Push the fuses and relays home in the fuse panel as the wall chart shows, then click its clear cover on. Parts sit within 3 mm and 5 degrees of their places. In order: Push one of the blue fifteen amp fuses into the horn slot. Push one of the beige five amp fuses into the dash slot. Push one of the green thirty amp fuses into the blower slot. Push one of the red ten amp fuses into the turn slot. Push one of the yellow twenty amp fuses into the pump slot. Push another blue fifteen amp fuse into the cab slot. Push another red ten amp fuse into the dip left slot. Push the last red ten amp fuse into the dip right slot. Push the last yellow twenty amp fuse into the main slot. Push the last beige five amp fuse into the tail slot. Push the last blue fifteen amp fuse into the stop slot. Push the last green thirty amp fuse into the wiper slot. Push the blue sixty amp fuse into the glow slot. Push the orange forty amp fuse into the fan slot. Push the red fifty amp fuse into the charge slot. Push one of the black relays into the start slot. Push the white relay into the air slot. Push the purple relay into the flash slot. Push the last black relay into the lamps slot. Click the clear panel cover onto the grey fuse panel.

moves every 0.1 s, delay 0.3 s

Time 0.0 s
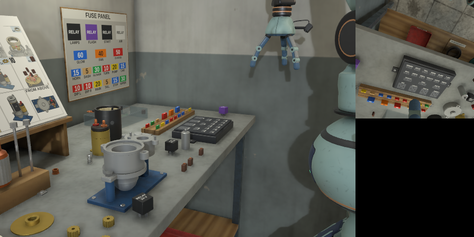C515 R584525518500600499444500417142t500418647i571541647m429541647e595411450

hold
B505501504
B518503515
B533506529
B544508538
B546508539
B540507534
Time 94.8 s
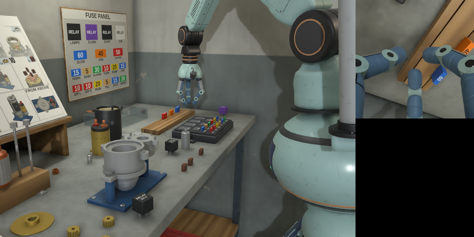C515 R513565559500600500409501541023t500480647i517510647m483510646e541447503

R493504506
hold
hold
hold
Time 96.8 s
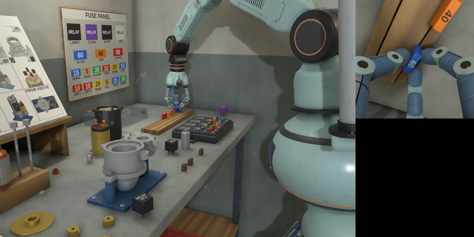C515 R500574572500600500409500542014t500485647i513508647m487508647e536462510

Rt500501499m506496499
Rm506496499
Rt500516492i484490490m517488487
Rt500529483i469482475m531480470
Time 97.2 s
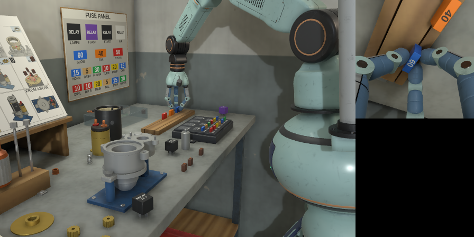C515 R500574572500600500409500542012t500484647i513508646m491506648e536462510

Rt500537472i462478461m537476454
Ri465479463m534476457
Rt500534474i465478463
hold
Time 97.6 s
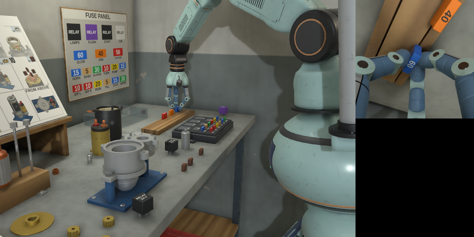C515 R500574572500600500409500542004t500486646i508506644m498505645e536462510

Rm534475458
R500498500
R500489500
R501480498
R503474487
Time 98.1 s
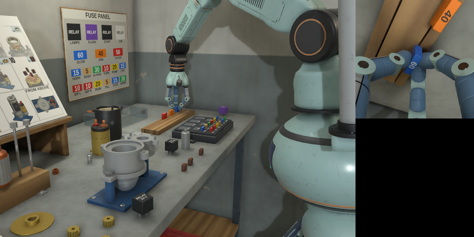C515 R500574572500600500409500542003t500488645i508506644m498506645e536462510

R506474474
R508482462
R510493453
R510499451
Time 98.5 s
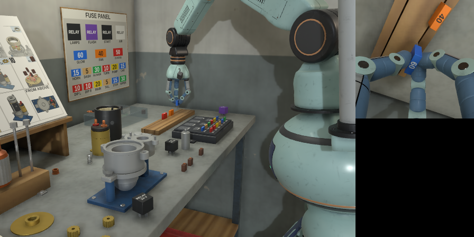C515 R501566568500600500409500542003t500488645i508506644m498506645e537456507

R511500450
R511500451
R511500451
R511500450
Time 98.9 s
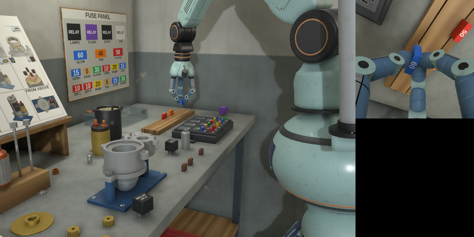C515 R505562548500600501409499542003t500488645i508506644m499506645e540441496

R510500451
R510500451
R511500452
R510501457
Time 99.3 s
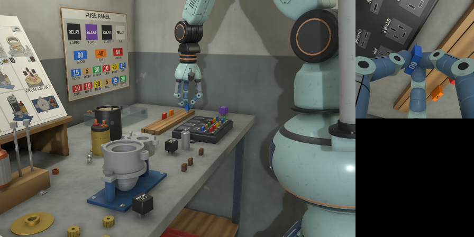C515 R510562526500600501409499542003t500488645i508506644m499506645e542432485

R507503465
R504508478
R502512491
R501509498
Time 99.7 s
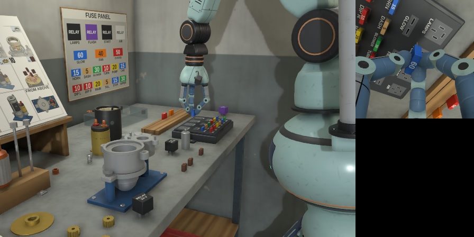C515 R514563506500600501409500542003t500488645i508506644m499506645e544425475

hold
R500500500
hold
hold
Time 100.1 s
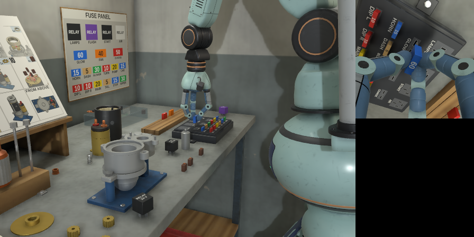C515 R515566502500600500409500542003t500488645i508506644m499506645e542426474

R501501501500504500500
R501501502500508500500
R501502501500506500500
R501504501
R500504500
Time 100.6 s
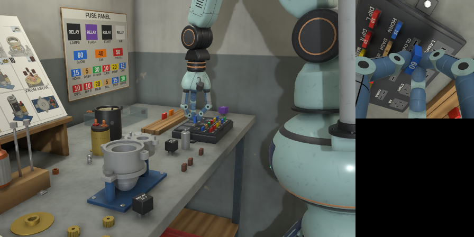C515 R515567502500600500410500544003t500488645i508506644m499506645e542426474

R499503500
R500503500
R500503500
R500504500
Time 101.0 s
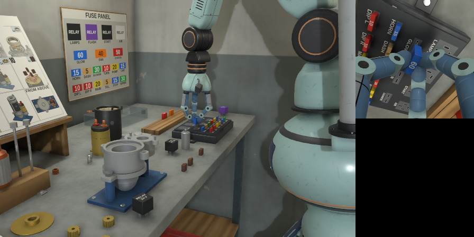C515 R516568502500600500413500549003t500488645i508506644m499506645e541427475

R500506500
R500507500
R500508500
R500508500
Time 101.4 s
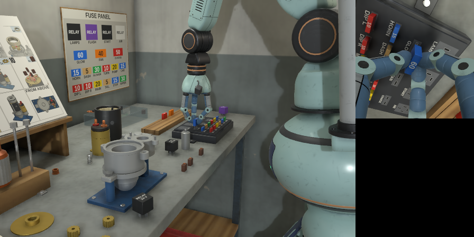C515 R516569502500600500413500549003t500488645i508506644m499506645e540428476

R500509500
R500511500
R500510500
hold
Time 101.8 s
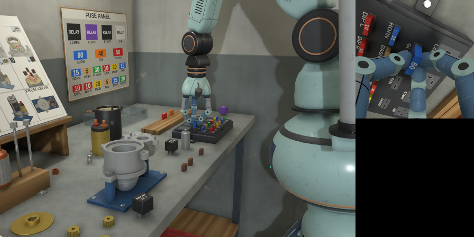C515 R516571502500600500413500549003t500489645i508506644m499507645e539429477

hold
R500505500t500526483i471482475m528479471
R500502500t500509495i489493493m511492492
R500501500t500499500i501500500m499500500
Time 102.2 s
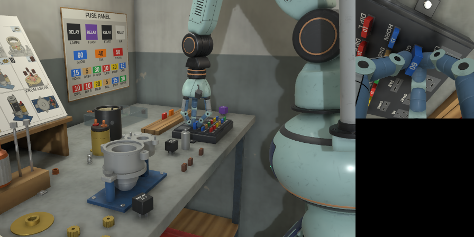C515 R516572502500600501413500549003t500489645i508507643m499507644e538430478

R500501500t500497500i502502500m498501500
Rt500496500i502502500m497502500
R500498501i501500500
R499485505m498501500
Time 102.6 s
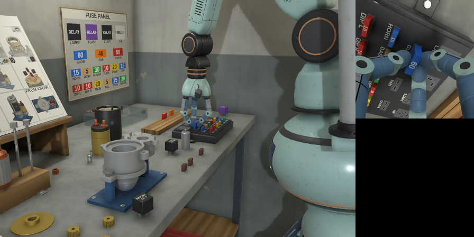C515 R516572502500600500413500549006t500487645i509507644m498508645e539429477

R497474511i501500500m494502500
R490479526500499500500t500499501i503501502m490502501
R482491542500498500500t500498501i505502502m490501501
R478498550500498500500t500498501m493500501
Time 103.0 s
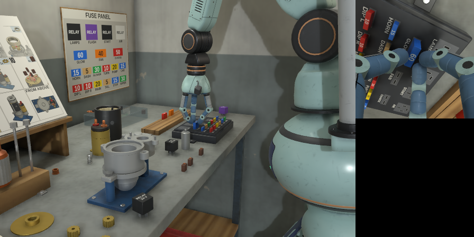C515 R515568504500600500413500549012t500483645i511508644m495510645e540428477

R478500549500497500500i503501501m496499501
R479500549500497500500
R480500548501498500500t500499500
R480501550501498500500i501500500m499500500
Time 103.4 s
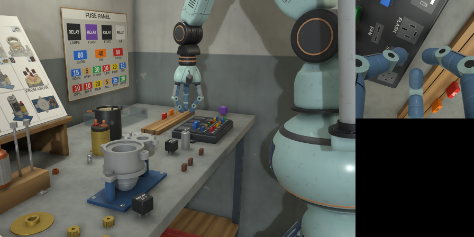C515 R508564522500600500411500546021t500481646i515510646m485511646e541430481

R481502549501498500500
R485503543
R488505537501499501500
R492509524
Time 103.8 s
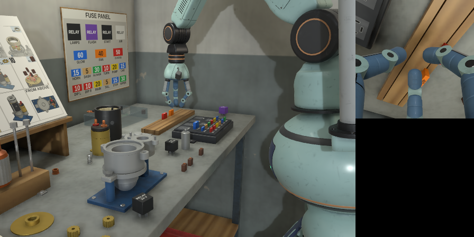C515 R499564543501600500410501543023t500480646i517510646m483510647e537440492

R496512513
R498508505
hold
R500500500500500500500
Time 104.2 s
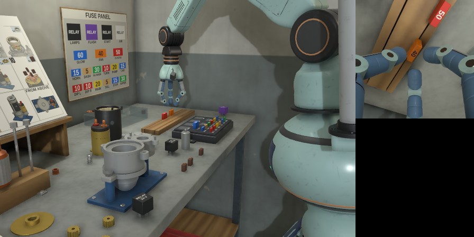C515 R495567557500600500409500542023t500480646i517510646m483510647e534450500

hold
hold
R500507500
R500513500
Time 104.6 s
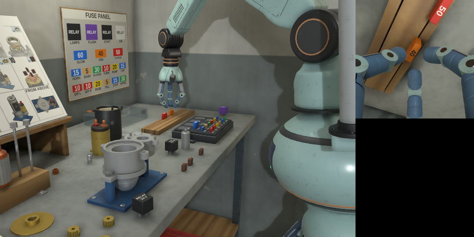C515 R494568558500600500409500542023t500480646i517510646m483510647e534452502

R500515500
R500513500
R500508500
hold
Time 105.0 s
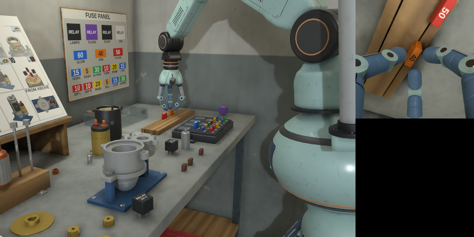C515 R494572558500600500409500542023t500480646i517510646m483510647e533454503

hold
Rt500504500i496498500m504498500
hold
Rt500504500i496498500m504497500
Rt500504500i496497500m504497500
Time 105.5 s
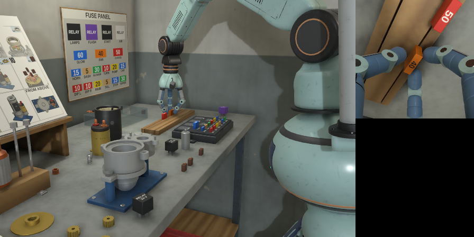C515 R494575558500600500409500542023t500480646i517510646m483510647e532456504

Rt500504500i496497500m504497500
Rt500499500i496497500m505497500
Ri495497499m506497499
Ri494496499m506496499
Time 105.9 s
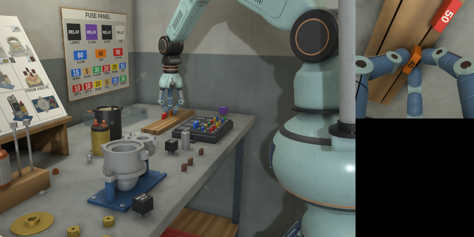C515 R494574558500600500409500542014t500485647i513508647m487508647e532456504

Rm506496499
Ri495496499m506496499
Rt500508497i491494494m510493494
Rt500522488i474484479m526484478
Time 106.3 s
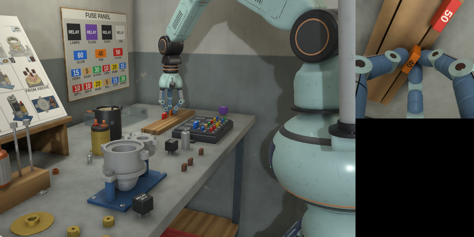C515 R494574558500600500409500542009t500483647i509506647m491506648e532456503

Rt500533477i463478460m537477459
Rt500535474i461476455m538476454
hold
hold
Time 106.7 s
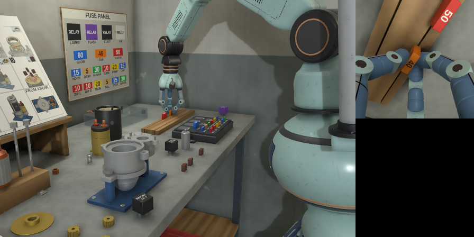C515 R494575558500600500409500542003t500486646i506505646m495505646e532456504

R501488499
R502476498
R507469490
R513468480
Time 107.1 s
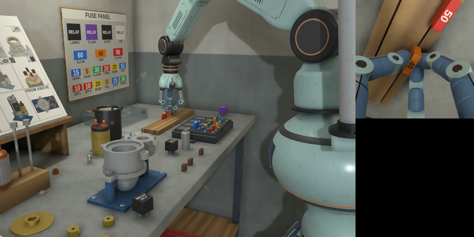C515 R494574558500600500409500542002t500487645i505505646m496505646e532456503

R520478468
R527491459
R530498454
R529500455
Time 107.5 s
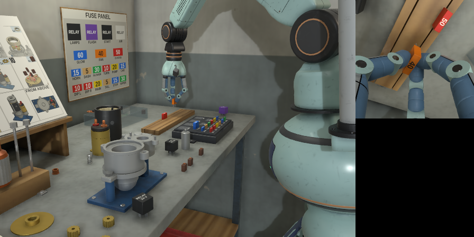C515 R498561552500600501409499542002t500487645i505505646m496505646e536446498

R530500455
R529500456
R526504460
R521508468
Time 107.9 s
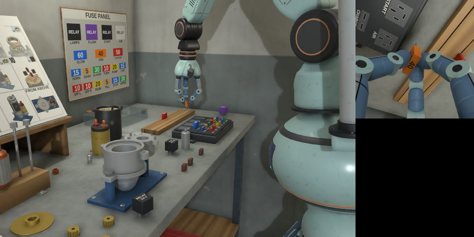C515 R511560532500600501409499542002t500487645i505505646m496505646e542432487

R513513481
R504516494
R500512499
hold
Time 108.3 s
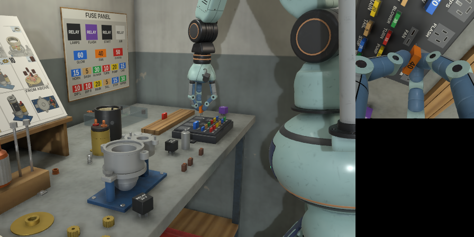C515 R521562516500600501409499542002t500487645i505505646m496505646e547425479

hold
hold
R500503501500501500500
R499505501
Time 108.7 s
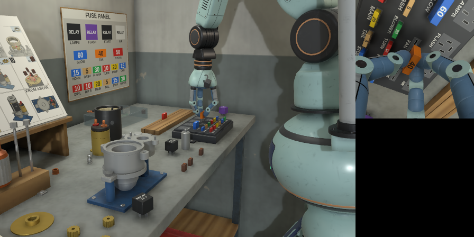C515 R522566515500600500409500542002t500487645i505505646m496505646e545427481

R499505500500501500500
R500504499
R500503500
R500503500
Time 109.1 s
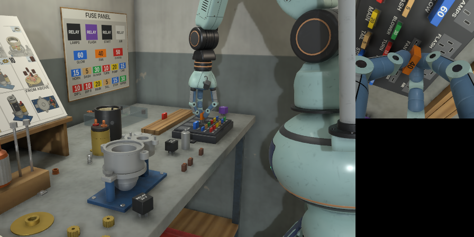C515 R522568515500600500410500543002t500487645i505505646m496505646e544428482

R500505500
R500506500
R500506500
R500507500
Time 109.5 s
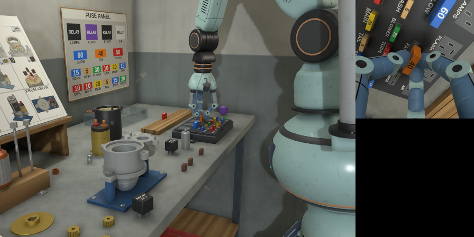C515 R521569515500600500410500543002t500487645i505505646m496505646e544429483

R500508499
R500509499t500532476
R501510500
R501510500
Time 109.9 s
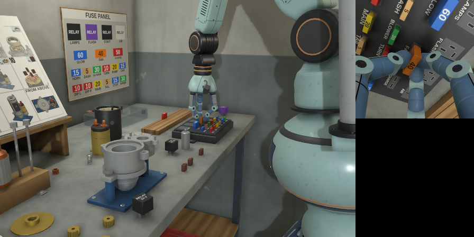C515 R521571515500600500410500543002t500487645i505505646m496505646e543430484

hold
hold
R500505500t500525484i469480470m531480469
R500502500t500509496i488492492m512492492
R500501500t500499500i501500500m499500500
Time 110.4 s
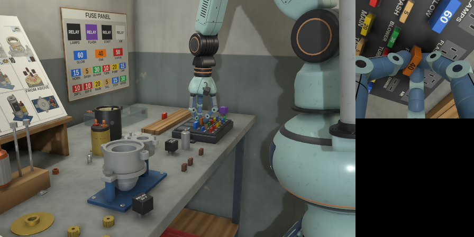C515 R521572515500600501410499543002t500488644i505505645m496505646e542431485

Rt500497500i502501500m498501500
R500501500t500496500i504502500m496502500
R500497500t500493501i508503500m491503500
R500483501t500493501i509503500m490503500
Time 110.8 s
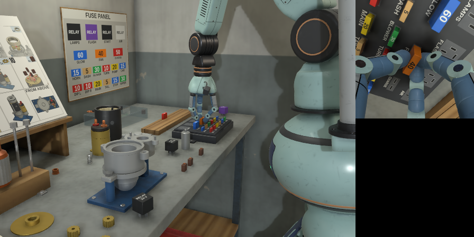C515 R521572515500600500410500543004t500486645i506506646m495506646e542431484

R496472504t500496501m491502500
R483479515t500502501m495501501
R469494527
R461502533500499500500t500502500
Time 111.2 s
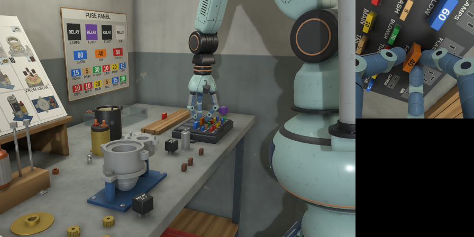C515 R521569515500600500410500543019t500479646i513509646m487509646e544429483

R459503533500499500500
R459503532
R462502531m501500499
R466502529
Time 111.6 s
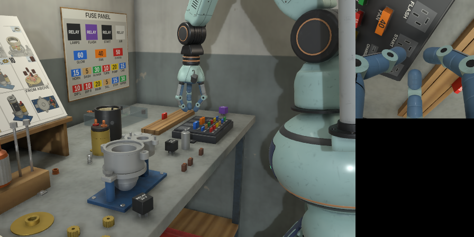C515 R510564526500600500410500543024t500480647i517510646m482510647e541431484

R472503525
R482507516
R490511509
R496508504
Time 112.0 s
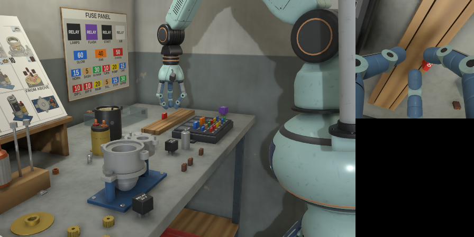C515 R493565540501600500410501543023t500480646i517510646m483510646e533442492

hold
hold
R501500500500499500500
hold
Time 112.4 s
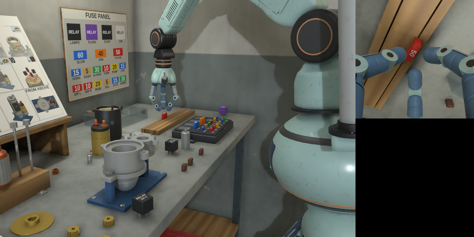C515 R488568545500600500410500543023t500480646i517510646m483510646e530449495

hold
R500507500
R500513500
R500514500
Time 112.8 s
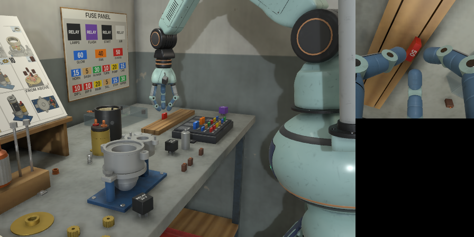C515 R488568545500600500409500542023t500480646i517510646m483510646e530448495

R500512500
R500508499
hold
hold
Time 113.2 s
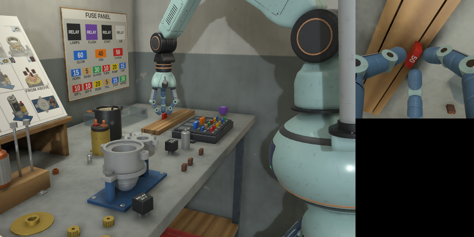C515 R488572545500600500409500542023t500480646i517510646m483510646e529451496

Rt500504500i497498500m503498500
hold
Rt500504500i497498500m503498500
Rt500504500i497497500m504498500
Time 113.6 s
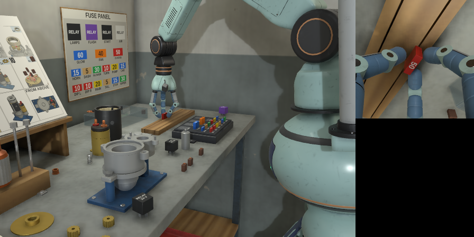C515 R488574544500600500409500542023t500480646i517510646m483510646e528452497

Rt500504500i497498500m504498500
Rt500499500i496497500m504497500
Rt500499500i496497500m499500500
Ri495497500
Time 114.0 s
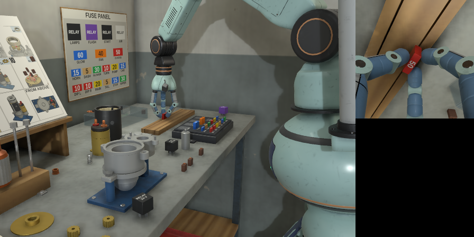C515 R488574544500600500409500542016t500485646i514508646m486508646e529452497

Ri495496500
Ri494496499
Ri494495499
Rt500514493i482488487m517490490
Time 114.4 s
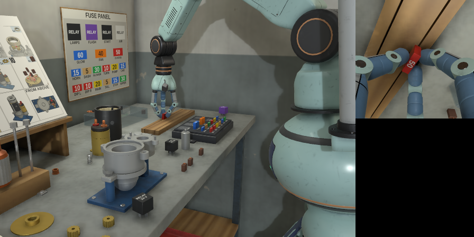C515 R488574544500600500409500542013t500484647i511507647m488508647e528452497

Rt500527483i468480469m532481474
Rt500535473i462475453m538477460
Rt500534474i464476456m535478462
R501500500t500533475m534478463
